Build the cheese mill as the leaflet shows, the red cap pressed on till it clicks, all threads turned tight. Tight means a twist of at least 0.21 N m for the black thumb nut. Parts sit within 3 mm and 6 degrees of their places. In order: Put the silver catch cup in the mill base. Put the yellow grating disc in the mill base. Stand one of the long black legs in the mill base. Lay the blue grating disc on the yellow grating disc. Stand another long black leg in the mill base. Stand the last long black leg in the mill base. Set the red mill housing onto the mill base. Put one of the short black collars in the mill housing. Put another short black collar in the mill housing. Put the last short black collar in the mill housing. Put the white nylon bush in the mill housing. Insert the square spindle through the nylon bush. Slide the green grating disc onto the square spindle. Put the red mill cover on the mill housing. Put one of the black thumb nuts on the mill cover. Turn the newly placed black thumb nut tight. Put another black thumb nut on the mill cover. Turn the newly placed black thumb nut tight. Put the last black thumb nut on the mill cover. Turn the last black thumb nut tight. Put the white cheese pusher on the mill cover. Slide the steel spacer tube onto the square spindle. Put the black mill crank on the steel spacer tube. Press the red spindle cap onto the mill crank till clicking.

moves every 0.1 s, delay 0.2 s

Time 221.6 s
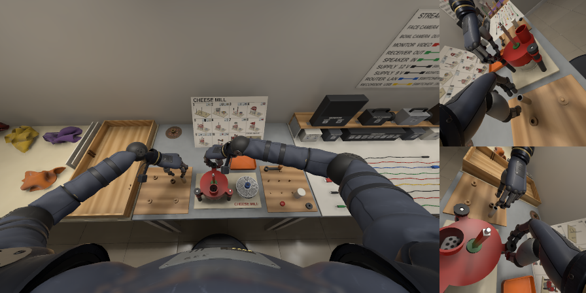C554 R494656337499600499420500560022t514529624i523565625m506566625r490541558l478541552e589597296 L451663330500600500402500481029t515476624i524431625m507431625r490460566l479461560e386598263 E500554

R500500499501555499500t502507498m500494498r500501499l500501499
R500500499500557499500t502508498r499501499e454531483
R500500499500551500500t501504499i499497499m500496499r500501500
R500500499500540499500t500501500i500499500m500499500r500499500l500499500
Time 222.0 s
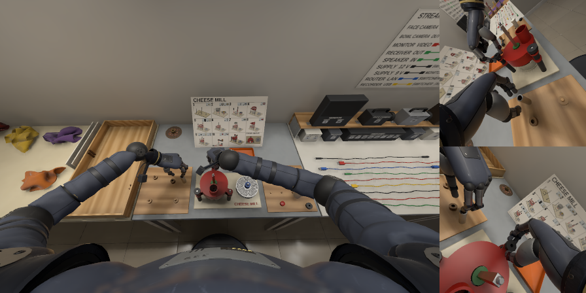C554 R494656338499600500486500599022t515528624i524566625m507566625r490542556l478542551e575612287 L451663330500600500402500481029t515476624i524431625m507431625r490460566l479461560e386598263 E500554

R500500499500527499500t499499500i500501500m500501500l500499501
R500500499501513499500i500501500m500502500
hold
hold
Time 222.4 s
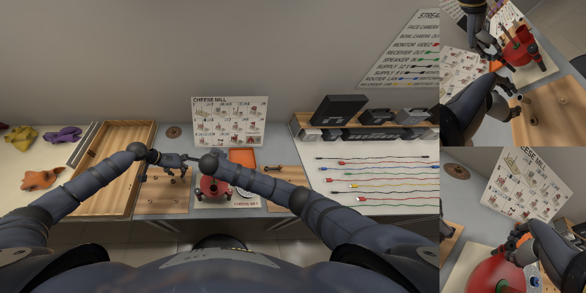C554 R494656337499600500527500596025t514527624i524567625m507568626r490541557l478541551e564616284 L451663330500600500402500481029t515476624i524431625m507431625r490460566l479461560e386598263 E500554

Rm500499500
R501500500500495500500t500497500i500503500m500502500
R500500500500484500500i499504500
R500500501500470500500e531489508
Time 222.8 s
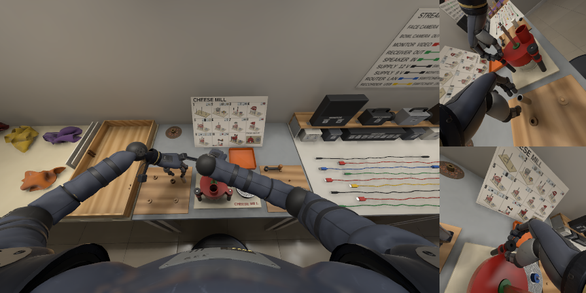C554 R494656337499600501527500596026t514527624i524568625m507569626r490541557l478541552e564616284 L451663330500600500402500481029t515476624i524431625m507431625r490460566l479461560e386598263 E500554

R501499501500457500500t501498500i500501500r500500503l501500502
R502499500500448500500r500499504l501498503
R501500500500444501500i500499500r500501505l501499505e544469519
R500499500500446501500r500499505
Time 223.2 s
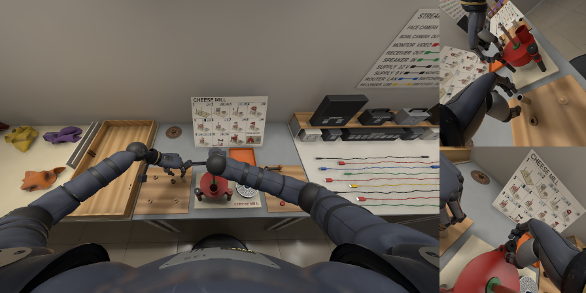C554 R494656338500600500477500597032t515524624i524571625m507571626r490541558l478541553e580610288 L451663330500600500402500481029t515476624i524431625m507431625r490460566l479461560e386598263 E500554

R500498501500452501500r500500504l500500503
R500499501500456501500r500499503
R500499501500459501500r500500502l500500502
R501499501500462501500r500500502
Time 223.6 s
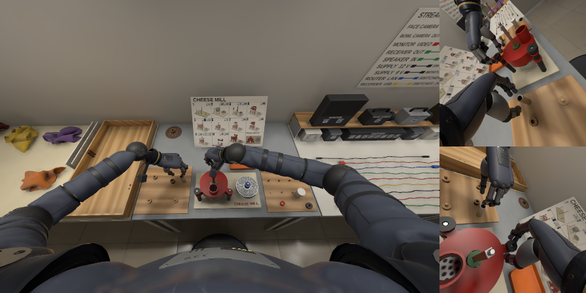C554 R494656337500600500416500554032t515523624i524570625m507571626r490540564l478540557e589594298 L451663330500600500402500481029t515476624i524431625m507431625r490460566l479461560e385598263 E500554

R501499502500463500500e488480518
R500499502500462500500
R499498501499459500500
R498499500499456501500m499499500
